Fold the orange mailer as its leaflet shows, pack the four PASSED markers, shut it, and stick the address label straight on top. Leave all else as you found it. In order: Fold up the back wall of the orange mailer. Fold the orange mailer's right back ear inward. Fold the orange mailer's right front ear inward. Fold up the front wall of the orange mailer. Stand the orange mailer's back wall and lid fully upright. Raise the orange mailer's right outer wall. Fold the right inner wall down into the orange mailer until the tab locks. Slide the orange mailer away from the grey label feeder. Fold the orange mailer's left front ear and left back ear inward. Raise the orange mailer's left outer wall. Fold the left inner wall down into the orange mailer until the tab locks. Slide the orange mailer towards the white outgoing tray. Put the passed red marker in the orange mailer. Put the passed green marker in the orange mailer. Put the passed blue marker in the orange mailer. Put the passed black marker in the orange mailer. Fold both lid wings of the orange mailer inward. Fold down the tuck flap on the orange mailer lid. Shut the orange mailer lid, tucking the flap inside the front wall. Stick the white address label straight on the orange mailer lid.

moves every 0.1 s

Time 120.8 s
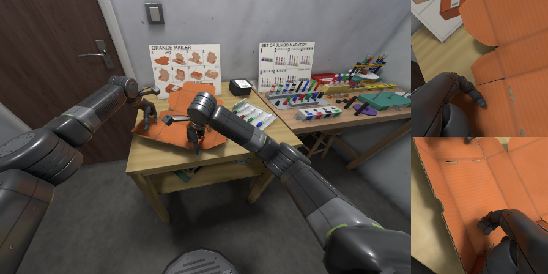C545 R490606345508597476470525592082t515500624i524599625m506595626r490540566l479539560e562583311 L437607382511597480501480402096t515536606i521435625m504378622r484370611l464380589e417556291 E488536

R506515493i499496500 L496505485499498500500m500501501
R507515490i500497500 L493504473498496500500m499504502e461502483
R509515487t500499500i500499501m499511501 L491503462498494500500m498509504
R510514485t499498500 L491503454498493500500m497515506
R510514484t500498500m499506502 L492503450497493499500m497517506
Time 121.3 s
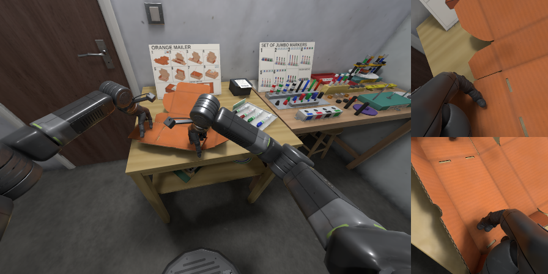C545 R492606342508597477470525592083t515500625i524595625m506602625r490540566l479539560e565584310 L434607369512598482508481402096t515536606i521435625m503376621r484370611l464380589e398557281 E488536

R510514483m499504502e510504496 L494504448497493499500m498518506
R509515484m500501502e511501497 L495504449497493499500m500516504
R508514485m500499503e510499498 L497505451496493500500m502511503
R507514486m500498503e508501498 L499505457496494500500m503504501
R505514488m500496503e505503498 L500505466496494500500m503496499
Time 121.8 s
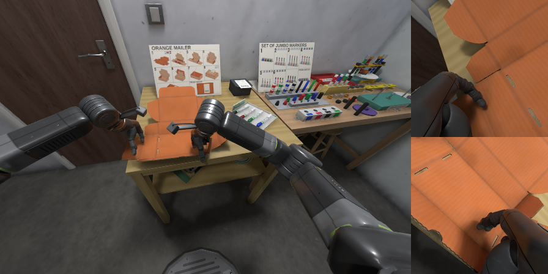C545 R495606337507597477471524593085t515499625i524595626m506603625r490540566l479539560e570583310 L432607346513598484518482403096t515536606i521435625m505385624r484370611l464380589e382558267 E488536

R504514490m500495503 L501505476496495499500m502491497
Rm500493503 L501504487m499491497
Rm500494502 Lm494494499
Rm500493502 Lm490502502
Rm500493502 Lm488509504
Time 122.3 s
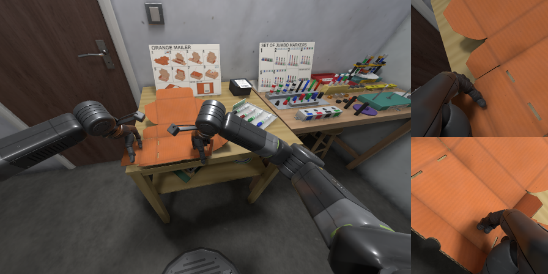C545 R495606335508597477471525592081t515499625i524595626m506596625r490540566l479539560e571583309 L432607340515597483522480404096t515536606i521435625m504370620r484370611l464380589e379558264 E488536

Lm490516506
R500508494495500499500m500496502 L498506498501502501500m494518506
R497497493496500499500e498490505 L497512499508508504500
R493490491502499501500i500501499e502485506 L496516498510511505500
R491487491513496506500m500499501 L498515496
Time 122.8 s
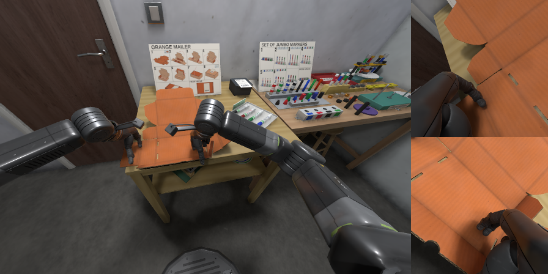C545 R494604333508597477470524592079t515499625i524595626m506592627r490540566l479539560e571579310 L431608341509599494514493401096t515536606i521435625m495383624r483370611l464380589e377559260 E488536

R492490489522494510500m500502499 L499514496498502501500
R493494489526493511500m500503498 L500514496495500500500i501498501
R493496490527493512500 L500515495i501497502
R493496491528494512500e519520484 L500515495i502495502
R495497493528495513500e520523481 Li502494502
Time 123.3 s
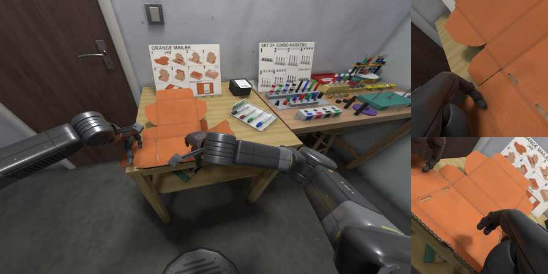C545 R490601330490597520460477589081t515499625i524595625m506595625r490540566l479539560e579584306 L431609342507600496512495401096t515536606i521438625m495385624r483370611l464380589e377560260 E488536

R496497495527496513500e520523479 Li501492503
R497498498527497514500e521522477 Li501490503m500504502
R497498499527497514500 Li500488503
R497497502522498511500 L501516495i500486502
R496492510511501505500 Li499487501
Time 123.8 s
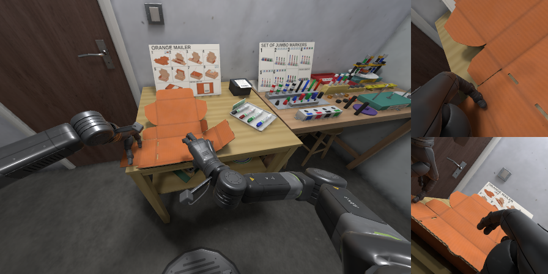C545 R487598330468575558466434566081t515499625i524595625m506595625r490540566l479539560e588595295 L431609342508600496512495401096t515536606i521437626m495385625r484370611l464380589e376560261 E488536

R495489519499504499500 Li500488500
R494490524491506495500 Li501488501
R494494526486506493500e479482522 Li502490502
R495498526481505492500 Li502496502r501500500
R497503523476505490500 Li502502502
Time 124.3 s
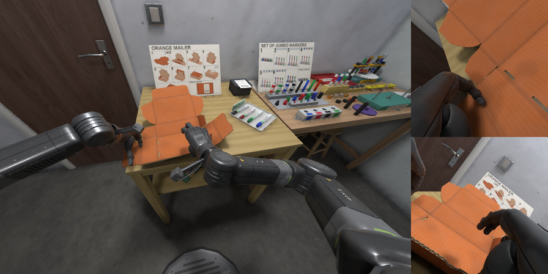C545 R485595341478584549467446578082t515498624i524595625m506595625r490540566l479539560e580589303 L431609342507600496512496401096t515536606i521432625m495385625r484370611l464380589e377560260 E488536

R499510515471504488500 Li501507501
R501515509468503487500t500502500e478478519 Li500508500
R502517505465502486500e479477517 Li499507500
R503519503465501486500t500502500e477482513 Li498501500
R502520501465500487500 Li497494501
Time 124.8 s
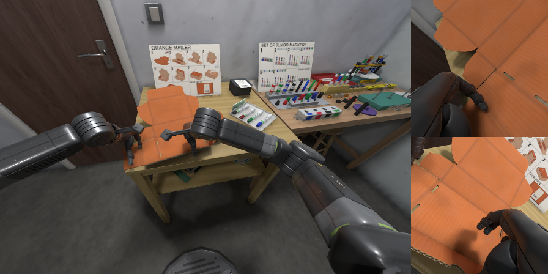C545 R486603343501600498465502594080t515499624i524595625m506595625r490540566l479539560e569580311 L431609342507600497512496401096t515536606i521443625m494386625r484370610l464380589e377560260 E488536

R502521498469500489500 Li497491500
R502520495477500492500t500499500 Li498492500
R503519494486500494500 Li500491500
R503522493i500499501 Li503488501
Li506485503
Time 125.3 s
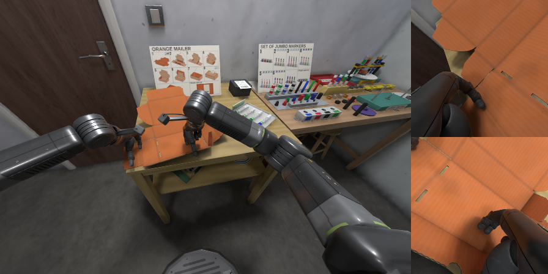C544 R487606343510595469467532589082t515498624i523596624m506595624r490540566l479539560e561578314 L431610342507600497512496401096t515536606i520436623m495383624r484370610l464380589e377561261 E488536

R504523495i501498502m501499502 Li506491503
R504522496493500496500 Li505498502
Rm501502501 Li501504501
Li498507501
Rt500502501m501503501 L501511498495500499500i495508500
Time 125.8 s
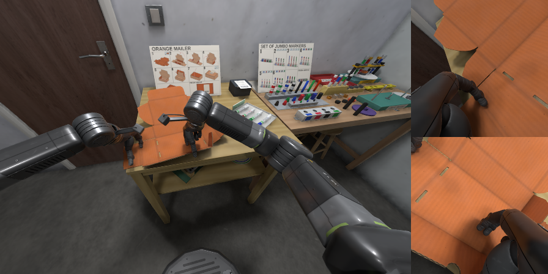C544 R487606343509595470467531589081t515497624i523594626m506593625r490540566l479539560e562578314 L430609343507600497512496401096t515536606i523437625m495385625r484370611l464380589e377561261 E488536

L501503498498500500500i496507500
Rt500503501i502502500m501504501 L502492497499504498500i496503500e496494496
Rt500504500m500505501 L507477495496513491500i497496501e493489492
Rt500505500m500506500 L513469496495523487500i500493500e494489493
Ri502503500m500507500 L520479502497530491500i502495500e502495504
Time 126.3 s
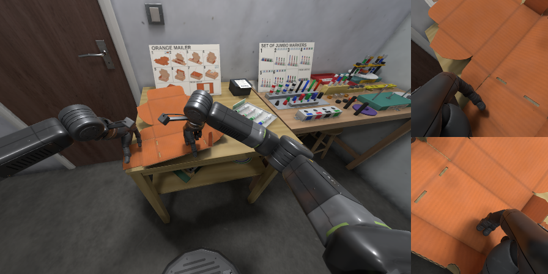C545 R487605342509595470467531589080t515497624i523593626m507592626r490540566l479539560e562578313 L433604340514599493500493400096t515536606i518439626m496389626r484370611l464380589e375557258 E488536

Rt500505500i502503499m500507500 L526494508499534498500i503497500
Ri502503499m500507500 L531502512501536502500i502499500
Ri502503500 L535504513503536505500
Rt499503501m500508501 L542507514506535508500
Ri502504501 L541511513508529508500
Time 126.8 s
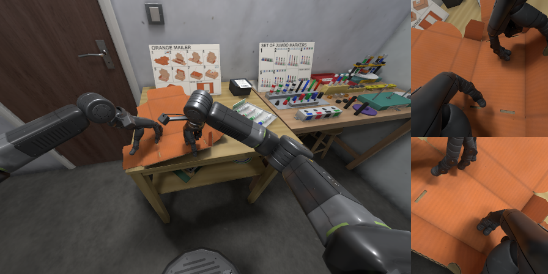C545 R487605342509595470467531589079t515499624i523594625m507593625r490540566l479539560e562578313 L449601344505599488440493420096t515536606i521435625m496389626r484370611l464380589e384559270 E488536

Rm500509501 L526520509505517505500
L508526504501506503500e507508505
Rm500509500 L498527501498501503500e504506502
Ri502504499 L498521500497500503500
Ri502504499m500509500 L497521499
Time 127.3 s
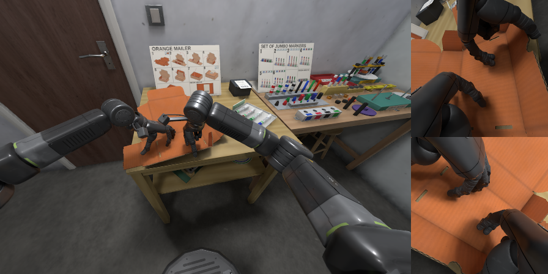C544 R487606343509595470467531589080t515500625i523595626m507595625r490540566l479539560e562578314 L455608347499600493429494430096t515536606i521435625m496389625r484370611l464380589e389562276 E488536

R503520498493499497500t500502500
R501511498495499498500t500501500
R500503498501498501500i502502500
R499497497513495506500i502501500
R499493497524492511500t500498500i500499500
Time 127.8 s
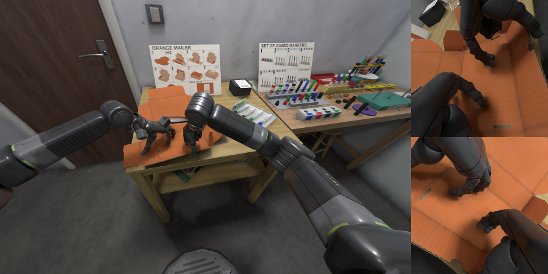C545 R487605341507597477464524590083t515501625i525598625m506601626r490540566l479539560e565579312 L456609347500600495429497430096t515536606i521435625m497386624r484370611l464380589e389562274 E488536

R500489496530491514500i499497500m500498500
R501488496530492515500m500494500 L499517496
R502488496531494515500m500493500e535514482
R502490496531496516500e533517478
R504490495531498517500i499500500e530523474
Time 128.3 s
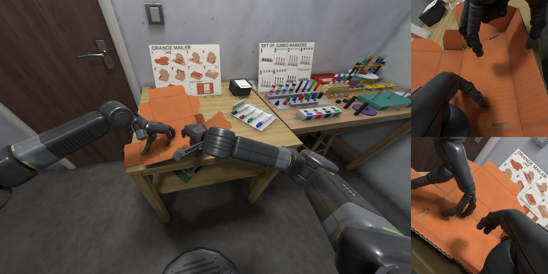C545 R486599341483594530455466582081t515499625i524595625m506595625r490540566l479539560e581586305 L456609347500600495429497430096t515536606i521435625m496385624r484370611l464380589e389562274 E488536

R503491498526499515500e522522476 Li500501501
R499492506513500508500e507509491
R495495516499501500500e493494507
R493499521490502494500 Li501499500
R494503520483502491500 Li501498499
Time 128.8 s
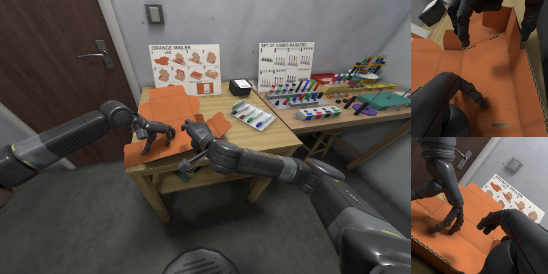C545 R485595345475586545459448575083t515497624i523595625m506595625r490540566l479539560e584588302 L455609347500600495429496430096t515536606i521436626m496385624r484370611l464380589e389562274 E488536

R496509515476502487500t500502500 Li501496499
R499514511470501484500 Li500497498
R500518507467501482500t501503500 Li499499499
R501519504467501483500t501503500 Li499501501
R502521501467500483500 Li500502501
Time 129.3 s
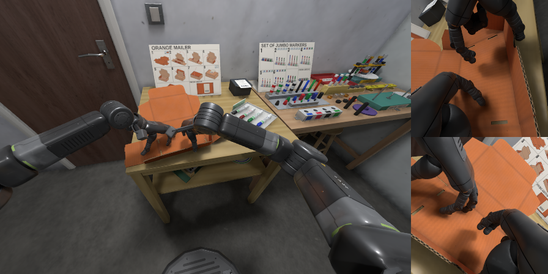C545 R485602348500600499454501589082t515498624i523595625m506595625r490540566l479539560e570579311 L456609347500600495429497430096t515536606i521433625m495383623r484370610l464380589e389562274 E488536

R503522499470500485500e470487510 Li500503501
R503522497478500489500t499504501 Li500504501
R503520496487500493500 Li500504501
R504522494491499495500 Li500505500
R505523494i501499501
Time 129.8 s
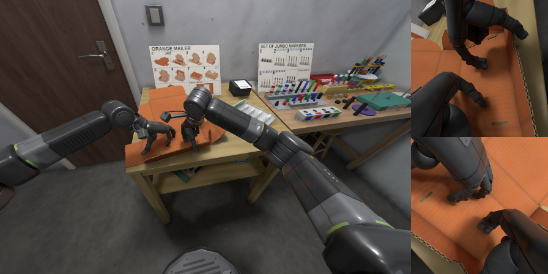C544 R486606347513595471456532584082t515499624i523596625m506596624r490540566l479539560e561575315 L456609348500600494429496429096t515536606i521436626m495384624r484370611l464380589e389562275 E488536

Ri501498501 Li501504498
Li501502498
R504523495493500495500i501497501m501498502 Li501498499
Ri502497501 L499513499494500504500i500497500
L500507500495500503500i499497501
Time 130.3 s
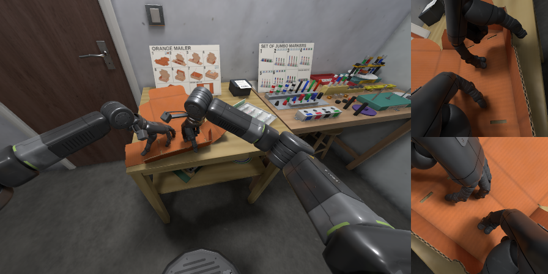C544 R486606347513595472456531585082t515499624i523596625m506596624r490540566l479539560e562575315 L455609347500600495429497429096t515536606i522437624m495381623r483370610l464380589e389563274 E488536

Ri502497501m501498502 L501502502497500502500i499496502
Rt499503501i502497501m501498502 L501497503498500500500i498495502
Ri502497501 L492485501493496499500i499495502
Rm501499502 L480472498487490498500i500498500
Rt499505501 L471467495484484495500i501503499
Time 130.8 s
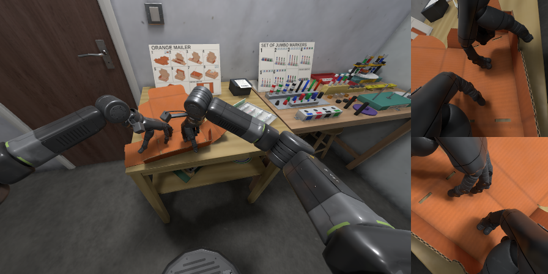C545 R486605347513595472456531585082t515497624i524594625m507594625r490540566l479539560e562574314 L453604346502599488433493426096t515536606i520431627m496389626r484370611l464380589e388560273 E488536

L469475493484480492500
Rt499506500 L467485491485476490500e482492482
L465491490486472489500e478495476
Rt499506500m500500502 L466494490487471488500e478498474
L467496492487472488500i500501500
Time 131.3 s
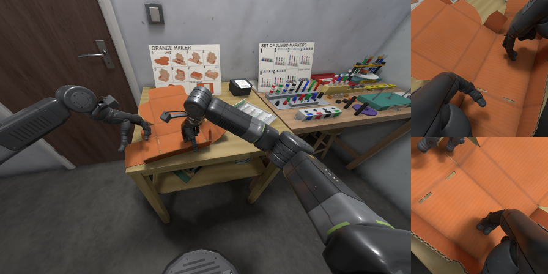C545 R486605347513595472456531585080t515499624i524594625m506594625r490540566l479539560e562574314 L437595341529591471467481408096t515536606i521435626m496389626r484370611l464380589e379556265 E488536

Rt499504501 L472497499485474487500
L477498507483475486500
Ri502498501 L484498517482477484500
Rm501501502 L488499522481479483500
L490499525480480482500
